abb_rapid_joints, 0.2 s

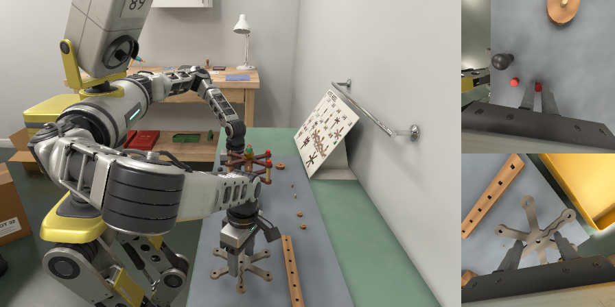R joints 104 45 -125 114 -91 63 -83, 390 -194 844, 0 0 -100, -51 -86 0, 62. L joints 89 61 -118 114 76 -64 -33, 366 271 786, 0 0 -100, 100 0 0, 14. Torso joints 387. Base. Camera 383 -717 1386, -3 90 -44, 100 3 0
T_ROB_R: MoveAbsJ [104.0,44.8,-125.2,114.0,-90.9,63.2,-83.2], vmax, fine, tool0;
T_ROB_R: g_MoveTo 62.3;
T_ROB_L: MoveAbsJ [88.6,61.1,-118.3,114.4,76.1,-63.7,-33.2], vmax, fine, tool0;
T_ROB_L: g_MoveTo 13.9;
Set_torso [386.8];
Set_base [0.0,0.0,0.0];

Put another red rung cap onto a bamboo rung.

T_ROB_R: g_MoveTo 57.8;
T_ROB_L: MoveAbsJ [90.2,62.1,-117.4,115.9,77.4,-65.7,-33.4], vmax, fine, tool0;
T_ROB_L: g_MoveTo 0.0;
